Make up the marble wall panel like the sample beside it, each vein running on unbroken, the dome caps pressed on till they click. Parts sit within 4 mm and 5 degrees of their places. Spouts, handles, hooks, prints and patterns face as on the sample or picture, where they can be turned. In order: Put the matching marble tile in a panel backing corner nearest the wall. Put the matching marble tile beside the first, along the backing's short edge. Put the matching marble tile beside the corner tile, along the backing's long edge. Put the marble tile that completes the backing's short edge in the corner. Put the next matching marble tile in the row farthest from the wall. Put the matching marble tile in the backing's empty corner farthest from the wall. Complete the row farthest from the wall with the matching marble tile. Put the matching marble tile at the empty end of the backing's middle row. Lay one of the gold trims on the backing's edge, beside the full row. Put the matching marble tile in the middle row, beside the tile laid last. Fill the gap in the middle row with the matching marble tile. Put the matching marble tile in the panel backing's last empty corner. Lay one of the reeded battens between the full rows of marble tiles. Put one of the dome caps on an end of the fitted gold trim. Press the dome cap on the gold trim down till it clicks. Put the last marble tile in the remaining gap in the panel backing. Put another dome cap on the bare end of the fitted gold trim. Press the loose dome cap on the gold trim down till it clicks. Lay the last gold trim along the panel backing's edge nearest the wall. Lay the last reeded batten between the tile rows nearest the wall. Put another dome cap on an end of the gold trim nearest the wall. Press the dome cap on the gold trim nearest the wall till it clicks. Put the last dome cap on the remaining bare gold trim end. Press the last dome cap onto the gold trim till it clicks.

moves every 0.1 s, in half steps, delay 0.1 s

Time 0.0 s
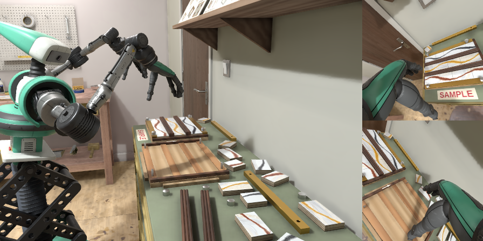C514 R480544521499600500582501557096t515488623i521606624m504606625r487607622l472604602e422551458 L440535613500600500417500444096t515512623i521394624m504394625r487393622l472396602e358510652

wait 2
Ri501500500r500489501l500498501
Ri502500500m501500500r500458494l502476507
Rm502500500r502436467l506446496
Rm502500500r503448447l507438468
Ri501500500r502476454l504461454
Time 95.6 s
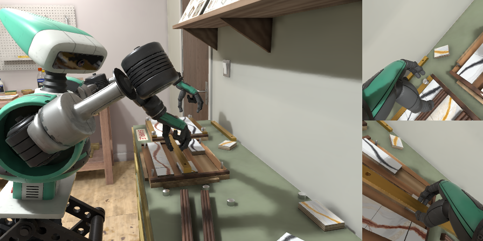C514 R489584493501600499598500522019t515531624i523564625m506565625r490542556l478542551e481510408 L506572585498600500401498510065t515493624i524413625m507413625r490459566l478461560e402540586

R410500560
R413506556
R432514544e492526568
R456526528e508544546
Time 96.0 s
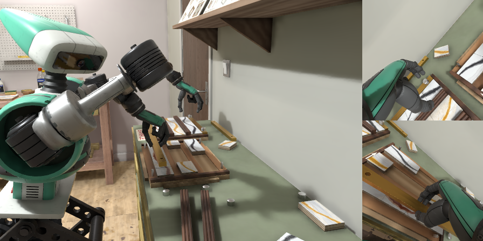C514 R470585506501600499598500522019t515531624i523564625m506565625r490542556l478542551e477509426 L506572585498600500401498510065t515493624i524413625m507413625r490459566l478461560e402540586

R481526512e512542526
R495514504
hold
hold
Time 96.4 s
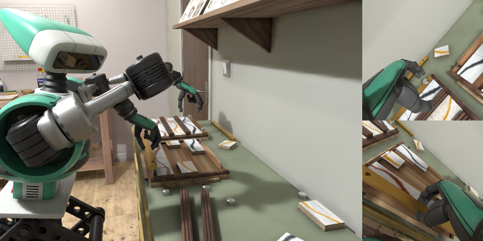C514 R464590510500600499598500522019t515531624i523564625m506565625r490542556l478542551e479516433 L506572585498600500401498510065t515493624i524413625m507413625r490459566l478461560e402540586

R497504499e504510501
R497512497499500503500e511524501
R497514497e511524501
R499512496e508524504
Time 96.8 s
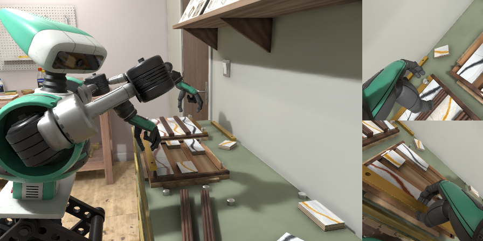C514 R464591510500600499598500522019t515531624i523564625m506565625r490542556l478542551e480518433 L506572585498600500401498510065t515493624i524413625m507413625r490459566l478461560e402540586

R504508499e508520500
R506504500e510524499
R504502501e508524500
R497504499e507524502
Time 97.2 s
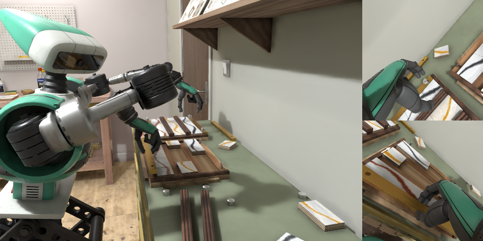C514 R464593510499600498598501522019t515531624i523564625m506565625r490542556l478542551e482523433 L506572585498600500401498510065t515493624i524413625m507413625r490459566l478461560e402540586

R496510499e507524502
R497512499t502517494m499491496r500501500e507526502
R499514498e505524503
R499512498e504520501
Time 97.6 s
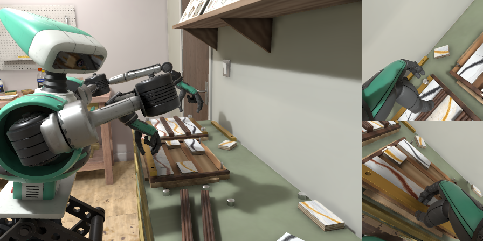C514 R464595510499600498598501522019t515531624i523565625m506565625r490542556l478542551e483528433 L506572585498600500401498510065t515493624i524413625m507413625r490459566l478461560e402540586

R499506498t502518494e503514501
Rt503520493i499491497m500490496
Ri499490497
hold
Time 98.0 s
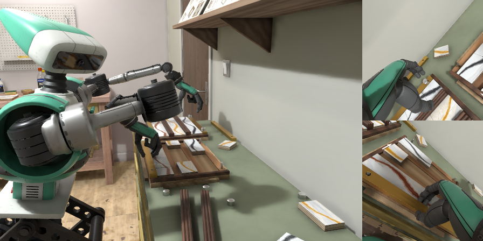C514 R464597510499600499598501522019t515531624i523564625m506564625r490543556l478542551e484531433 L506572585498600500401498510065t515493624i524413625m507413625r490459566l478461560e402540586

hold
hold
R500500500t501510497i499495499m500495498 L513504490500488500500t500501500i500499500m500499500
R500502500t499500500i500499500m500499500e503516501 L531510480500476500500t500503500i500498500m500498500
Rt500499500i500501500m500501500 L552518465500462500500
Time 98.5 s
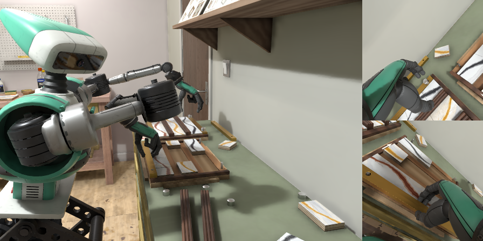C514 R464597510499600498598501522019t515531624i523564625m506565625r490543556l478542551e484531433 L507572584498600500400498507065t515493624i524413625m507413625r490459566l478461560e402540586

Rt500499500i500502500m500502500 L567524458502452499500i500498500m500498500
Rt500499500i500503500m500502500 L577528451501444497500t500503500i500497500m500497500
R499498498t500498500i500504500m500503500 L580530448501438497500e585478471
R499482498t500497500i500505500m500503500 L582532447501436497500t500504500i500496500m500496500
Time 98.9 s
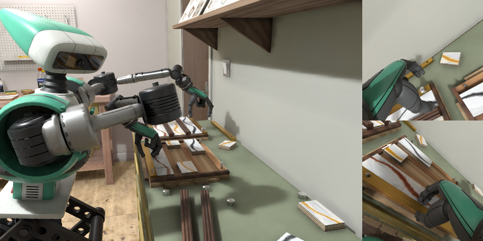C514 R464597510499600499598501522022t515529624i523566625m506566625r490543556l478542551e484533433 L520577576498600500403498475070t515496624i524411625m507410625r490459566l478461560e414538584

R505462494t500497500i500503500r500500501l500500501 L584530447501438497500t500502500i500498500m500498500
R518452471500498500500t500496500i500502500m500503500r500497503l500498504 L583532445501438497500t500504500i500496500m500496500
R536454447t500496500i500502500m500503500r500497504l500499503 L579532446501440497500i500498500m500498500
R551466423500496500500t500496500r500499504l501498505 L564542455502452499500t500504500i500497500m500497500
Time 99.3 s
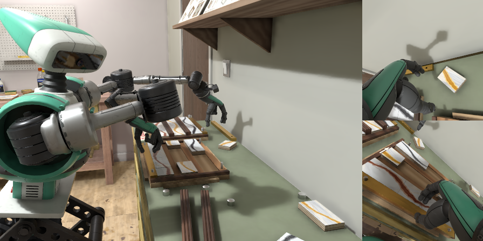C514 R465591507499600498597501522029t515525624i523570625m506569625r490542557l478541552e485530429 L537584566500600499423499436078t515499624i524407625m507407625r490459566l478461560e436535573

R559478413500494500500t500496500i500503500m500503500r500500503l500500503 L546550467502466499500
R559486408500492500500r500500502l500500503e511494373 L524548484502480499500
R559488408498494501500t500497500i500503500m500503500r500500502l500500502 L511538495i500499500e517512482
R559486408498494501500r500500502 L503522501500496500500
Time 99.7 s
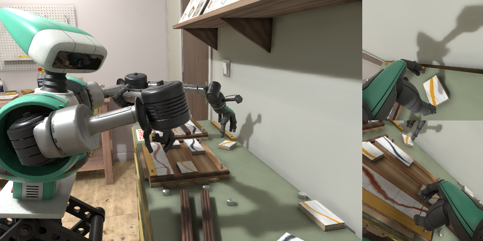C514 R477585490499600499596501526037t515521624i524573625m506573625r490541562l478540557e489529406 L547593558500600500443500418084t515503624i524404625m507404625r490459566l478461560e450538560

R559486408499494498500t500497500i500503500m500503500 L500506500
R561488408499494498500r500500502l500500501 L497502499500500500500
R561488408498494501500t500497500i500502500m500502500r500500502
R561486408498494501500
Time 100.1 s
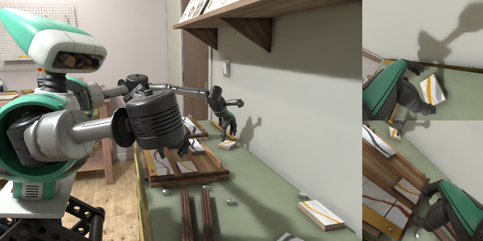C514 R490583471500600499595501531043t515518624i524576625m506576625r490541564l478540558e485531380 L548596558500600500444500417085t515503624i524403625m507404625r490459566l478461560e451539559

R561486408500496500500t500497500i500502500m500502500r500500502
R561486408500494500500l501499501e435518405
R561486408500494500500t500498500i500503500m500503500e433518420
R561486408500494500500e434520430
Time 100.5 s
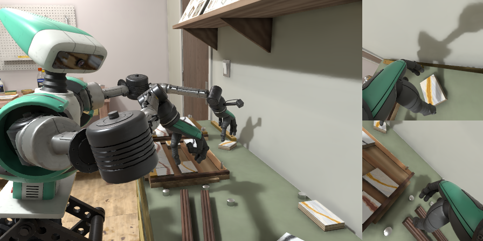C514 R502580452499600499594501535048t515515624i524578625m506578625r490541566l478540559e473535358 L548596559500600500444500417085t515503624i524403625m507404625r490459566l478461560e451539559

R561484406502496499500t500497500i500503500m500503500e434516443
R559488406500496500500
R561486408499494498500i500502500m500502500
R559490408500494500500t501498500
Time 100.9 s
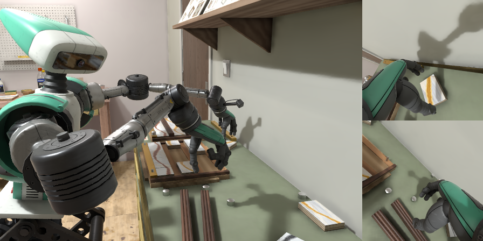C514 R515577433499600499592501538053t514513624i524581625m506581625r490541566l479539560e459539345 L548596559500600500444500417085t515503624i524403625m507404625r490459566l478461560e451539559

R561488408500494500500t501498500i500502500m500502500
R562488409500494500500 L500498500
R560486410499494498500t500498500i500502500m500502500
R559486408499494498500t500498500i500502500m500502500
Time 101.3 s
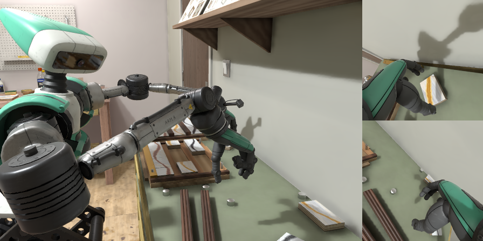C514 R528575414498600500591502542057t515511624i524583625m506583625r490541566l479539560e451542340 L548596559500600500444500417085t515503624i524403625m507404625r490459566l478461560e451539559

R559488408500494500500t500498500
R558488411500494500500t500498500i500503500m500502500
R552488419499494498500
R541490437499496498500t500498500m500502500
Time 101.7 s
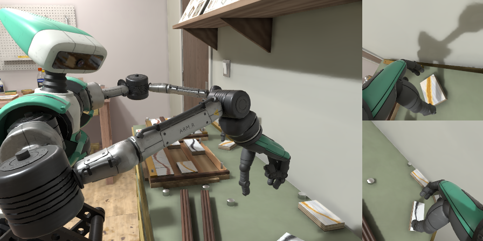C514 R541572395498600500589501546061t515509624i524585625m506585625r490541566l479539560e450542340 L548596558500600500444500417085t515503624i524403625m507404625r490459566l478461560e451539559

R528492456
R516496476
hold
hold
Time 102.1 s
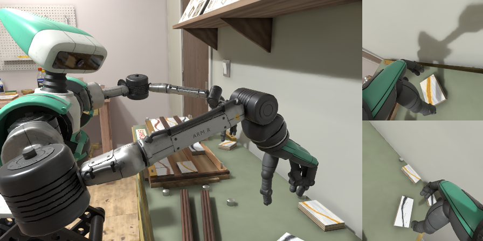C514 R548571385499600500588501548064t515507624i524587625m506587625r490541566l479539560e452542341 L548596558500600500444500417085t515503624i524403625m507404625r490459566l478461560e451539559

hold
R498498501500498500500
hold
hold
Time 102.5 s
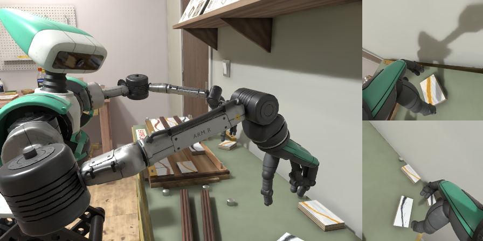C514 R548571385499600500587501549065t515507624i524587625m506587625r490541566l479539560e452542341 L548596558500600500444500417085t515503624i524403625m507404625r490459566l478461560e451539559

hold
R500500500 L497516499
L497534499t500497500i500503500m500502500
L498544501t500496501
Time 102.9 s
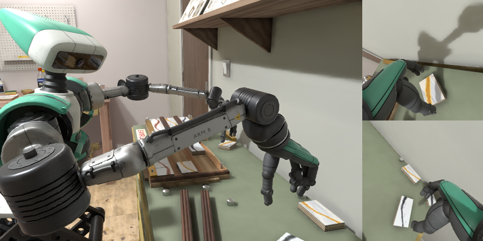C514 R548571385499600500587501549065t515507624i524587625m506587625r490541566l479539560e452542341 L547598558500600500444500417085t515503624i524403625m507404625r490459566l478461560e451539559

L500538500t500491501i500505501m499504500r500500498l501499498
L500524500t500497500i500505500m500504500r500501500l501500500
L498512501i500505500m500505500
Lt500500499m500504500r500500501
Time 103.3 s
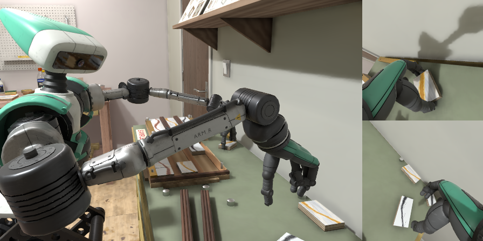C514 R548571385499600500587501549065t515507624i524587625m506587625r490541566l479539560e452542341 L547605558500600500444500417074t515497625i524409626m506408625r490460565l479461559e451543559

Lt500496500i500500501m500502500r500499500
Lt501488501i500502501m500504500r500500497l500500498
L500496500t501482500i499506500m500507499r500500497
L500480500i499508500r500500497l501500497
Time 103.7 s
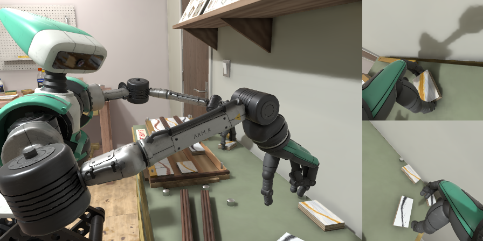C514 R548571385499600500587501549065t515507624i524587625m506587625r490541566l479539560e452542341 L547605558500600500444500417071t515496625i524410626m506410625r490460565l479461559e451543559

L499458498498502501500t500484500i499510500m500510499r500500497l501499497
L498434488498508501500t500483499m500511499r500500497e493466504
L498422473500516500500r500500497l500500498
L495430445500532500500m500510499r500500497l500500498
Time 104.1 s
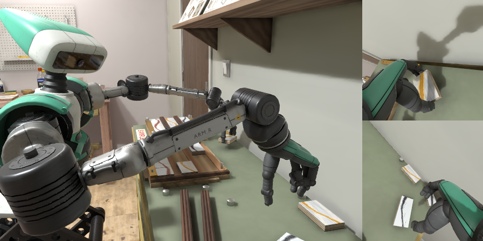C514 R548571385499600500587501549065t515507624i524587625m506587625r490541566l479539560e452542341 L547596557500600499441499419070t515495625i523411626m506411625r490460561l479460555e451540560

L493452418500548500500
L492476402500558500500t500484500i500508500m500509499r500499497l500499498
L494492393500562500500t500485500m500508499l500499498e492494507
L493500391500564500500i500507500e500496500
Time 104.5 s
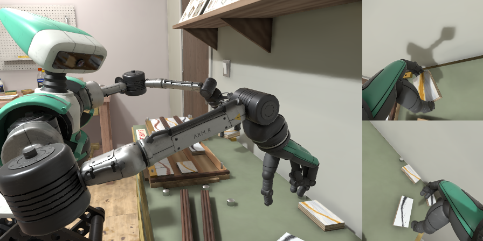C514 R548571385499600500587501549065t515507624i524587625m506587625r490541566l479539560e452542341 L546587540500600500417500445070t515496625i524411626m507411625r491460558l479460553e448535562

L493498391500566500500t500485500r499499499l500499499e503500497
Re497492499 L491498390498566501500l500499499e508506493
L493500389498566501500e511508488
L493500389498566501500t500486500r500499499e516510483
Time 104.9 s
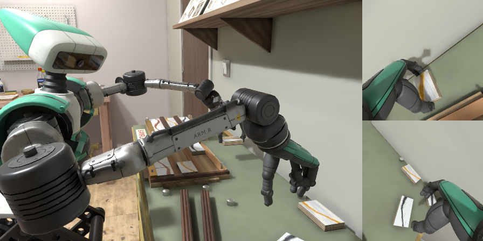C514 R548571385499600500587501549065t515507624i524587625m506587625r490541566l479539560e452542341 L544587517500600500401500489070t515496625i524411626m507411625r490459557l478459551e449535561

L493500391500566500500e523510474
L493500391500564500500e524510469
L493498391498564501500
L493500389498566501500t501486500m499507499r500499500
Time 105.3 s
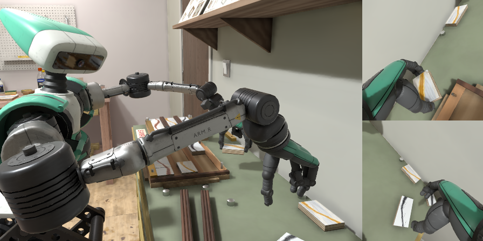C514 R548571385499600500587501549065t515507624i524587625m506587625r490541566l479539560e452541341 L543587494500600501406499535070t515496625i524411626m507411625r490458556l478458551e453537556

L493500391497566499500
L492504394499564498500
L491510398500560500500e534522429
L493526412500552500500e529524430
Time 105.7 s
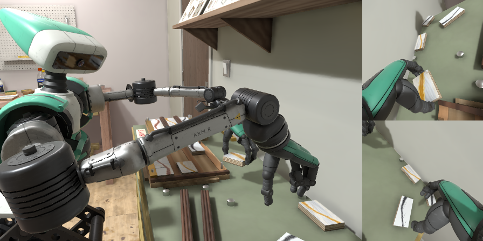C514 R548571385499600500587501549065t515507624i524587625m506587625r490541566l479539560e452541341 L541587471500600500432500573070t515496625i524411626m506411625r490457556l478458551e460542545

L496540432499542498500
L497552457499528498500
L497556476500516500500
L499552490
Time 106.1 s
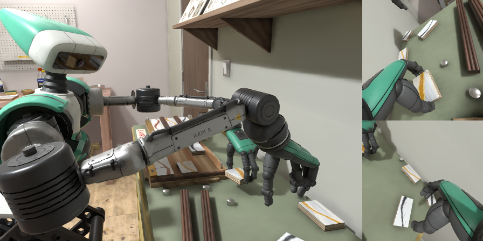C514 R548571385499600500587501549065t515507624i524587625m506587625r490541566l479539560e452541341 L540596459500600500454500589070t515496625i524411626m506411625r490457556l478458551e465548532

L499542496t500489500i500505500m500505500
L500528500t500496500i500502500m500502500
L499516503t500501500i500499500m500499500
L501508502t500501500i500499500m500499500
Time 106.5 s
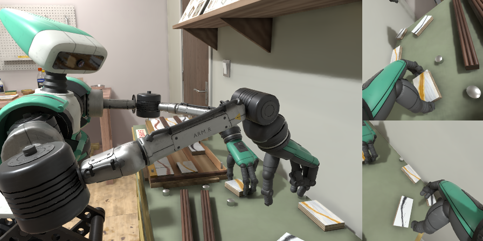C514 R548571385499600500587501549065t515507624i524587625m506587625r490541566l479539560e452541341 L540604458500600500455500589071t515497625i524411626m506411625r490457556l478458551e465553530

Lt500502500i500498500m500498500
Lt500502500i500497500m500497500
Lt500503500i500496500m500496500
Lm500496500r500501502l500501501
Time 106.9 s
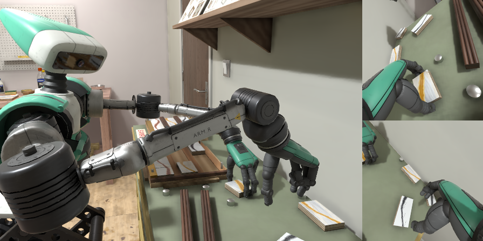C514 R548571385499600500587501549065t515507624i524587625m506587625r490541566l479539560e452541341 L540605458500600500455500589077t515499624i524408626m506408625r490457556l478458551e465554530

Li500498500r500502504l501503503
L498496501r500501503l500502505
L498480501i500499500r500501506l500501503
L500462500500496500500t500499500m500501500r500501507l500500506
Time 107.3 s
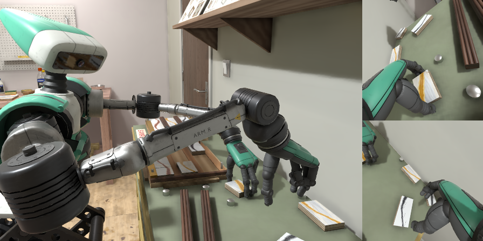C514 R548571385499600500587501549065t515507624i524587625m506587625r490541566l479539560e452541341 L540605458500600500455500589081t515501624i524405626m506405625r490459560l478461555e465554530

L500458500500472500500i500501500r500500503l501501503e497464518
L500466500500446500500t500498500i500502500m500502500r500500503l501500504e494452527
L498480501499426498500t500497500i500501500m500502500r500500501l500500501e493446525
L498490501499418498500t500491501i500504500m500505500r500500499l500499499
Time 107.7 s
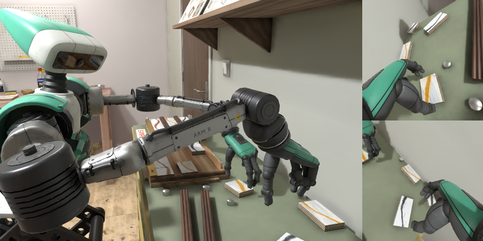C514 R548571385499600500587501549065t515507624i524587625m506587625r490541566l479539560e452541341 L540597458500600500434500575079t515500624i524406626m506406625r490459565l479461559e465547533

L500494500498416501500t500499500i500499500m500501500r500500501l500500501
L500494500498414501500t500493500i500504500m500504500r500500499l501500500
L500496500498414501500t500501499i500501500m500501500r500500501l500500501e508468458
L499496498500414500500t500498500m500503500
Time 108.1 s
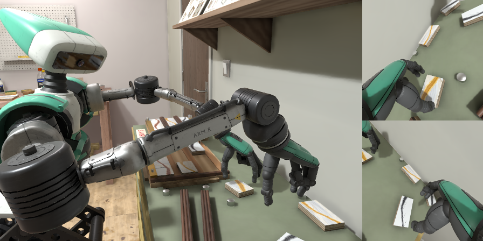C514 R548571385499600500587501549065t515507624i524587625m506587625r490541566l479539560e452541341 L540596458500600499403500524070t515494625i524409626m506410625r490460565l479461559e465538532

L499496498500418500500t500489499i499507500m500508499r500500498l500499498
L499496498500424500500t500499500i500503500m500502500r500500501l501500500
L498498501500440500500t500497500m500502500r500501500e507516450
L498500501500458500500t500506500m500497501r500500502l500500501e506526465
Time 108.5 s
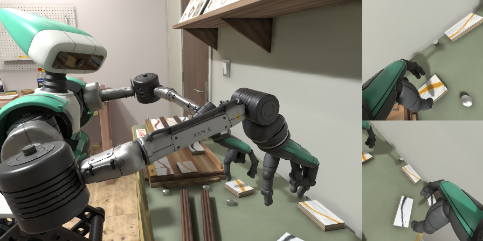C514 R548571385499600500587501549065t515507624i524587625m506587625r490541566l479539560e452541341 L540596458500600499405500469060t515489624i523414626m506415625r490460565l479461559e466535521

L498500501501478502500
Lm500499500
hold
L498500501500500500500
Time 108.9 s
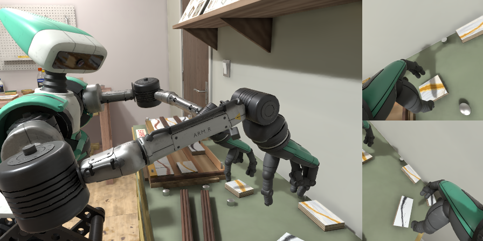C514 R548571385499600500587501549065t515507624i524587625m506587625r490541566l479539560e452541341 L540596458500600499410500456066t515493624i524413626m506413625r490460566l479461559e467539516

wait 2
L500518500e504524499
L500534500501500502500t500497500i500502500m500503500e504542499
L500544500t500496500i500501500m500501500e502546499
L500536500t500490500i500504500m500504500r500500498l500500499e500540500
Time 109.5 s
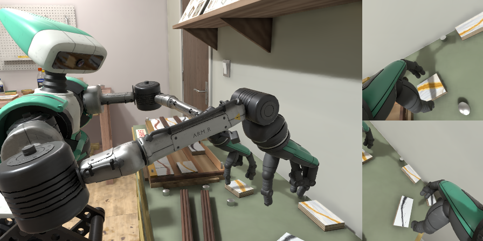C514 R548571385499600500587501549065t515507624i524587625m506587625r490541566l479539560e452541341 L540599458499600500410499456065t515493624i524413626m506413625r490460566l479461559e467543516

L500524500t500496500m500504500r499500500l500501500e500532500
L500512500t500496500i500504500m500505500e500520500
L500504500t500498500i500504500m500505500r500500501e500510500
Li500505500
